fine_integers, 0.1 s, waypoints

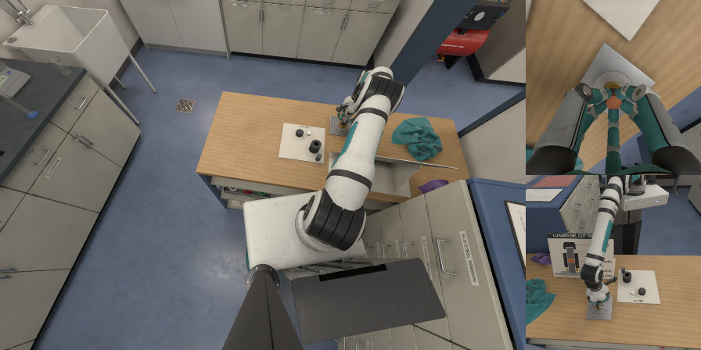R 646 -386 82, 0 1 -100, 81 -59 -1, 20, tips 0 -18 146, 18 -6 147, 11 15 147, -10 14 146, -17 -6 147. Base. Camera 2 175 934, 40 -6 -92, -15 -99 0
64563,-38632,8206,-27897,-14273,-13,2014,0,-1814,14614,1754,-553,14683,1079,1477,14652,-1032,1447,14627,-1672,-556,14676,0,0,0

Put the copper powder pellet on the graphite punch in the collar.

64803,-39982,8259,-27982,-14333,-58,550,0,-899,14144,154,-53,13783,279,277,13852,-132,347,13827,-172,-156,13776,-47,10,0
